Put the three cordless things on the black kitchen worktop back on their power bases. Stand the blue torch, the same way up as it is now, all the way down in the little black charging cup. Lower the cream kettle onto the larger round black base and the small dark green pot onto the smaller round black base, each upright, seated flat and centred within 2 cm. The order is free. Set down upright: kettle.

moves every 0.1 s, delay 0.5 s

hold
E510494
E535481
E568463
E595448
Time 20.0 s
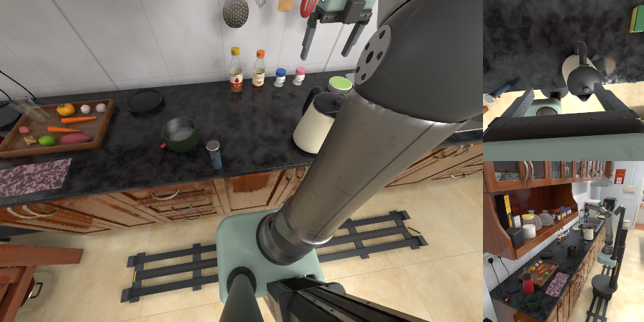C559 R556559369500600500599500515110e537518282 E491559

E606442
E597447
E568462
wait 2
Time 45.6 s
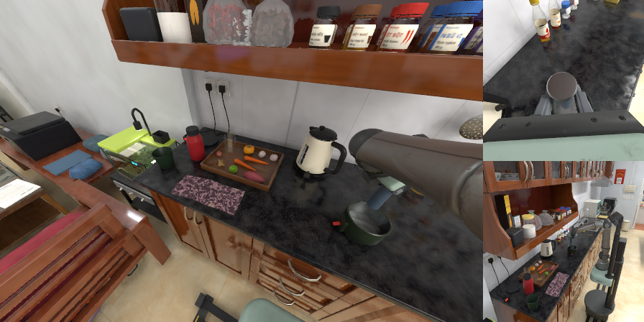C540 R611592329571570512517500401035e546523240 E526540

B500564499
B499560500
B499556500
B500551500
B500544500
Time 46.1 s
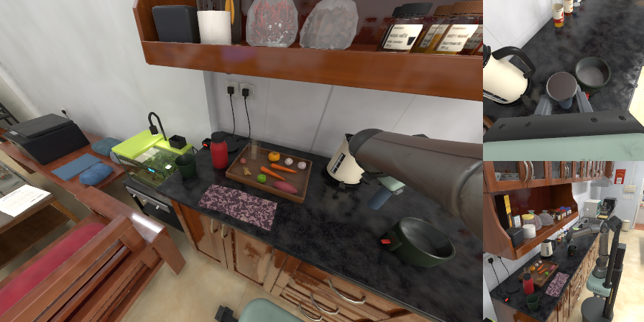C540 R611592329571570512517500401035e546523239 E526540

B500537500
B500530500
B500523500
B500512500
hold
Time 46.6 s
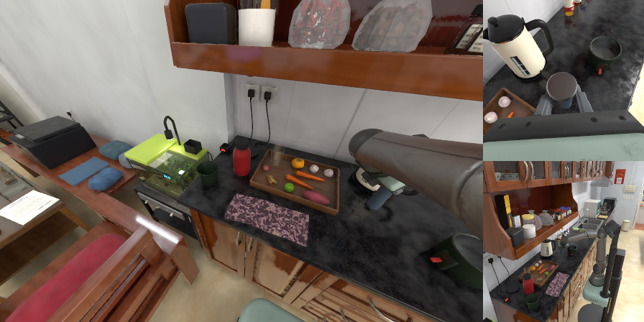C540 R611592329571570512517500401035e546523239 E526540

hold
hold
hold
hold
R492499511500503500500
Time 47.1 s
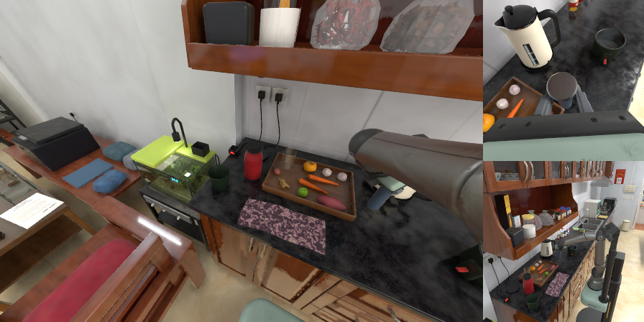C540 R611592329571570512517500401035e546523239 E526540

R483499523500506500500
R476499534500508500500
R471497539500509500500
R468498542500508500500
R467498542500507499500
R466498542
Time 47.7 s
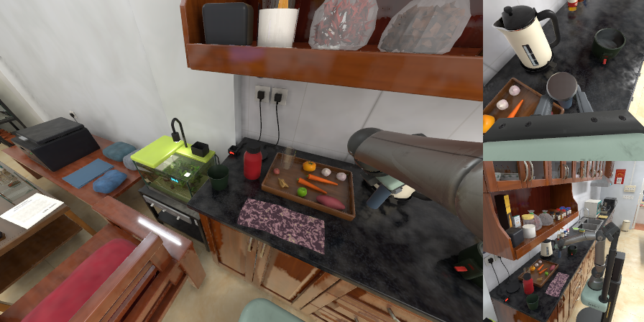C540 R609592332571570510513500401035e546523245 E526540

R465499542
R465499541501497500500
R464499541501494500500
R462499540500491500500
R461499540500488500500
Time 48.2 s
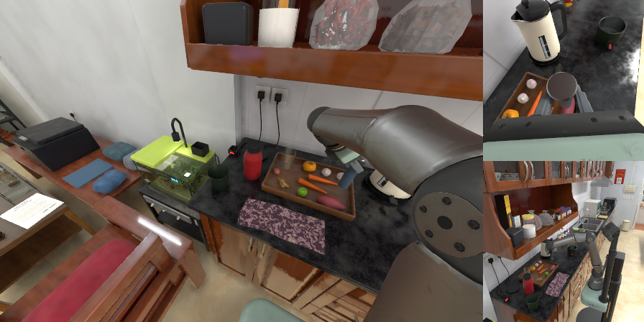C540 R592591354572570499498500400035e545529270 E526540

R461499540501485500500
R459500540501482500500
R459500538500480499500
R459500536500478499500
R460500534501476500500
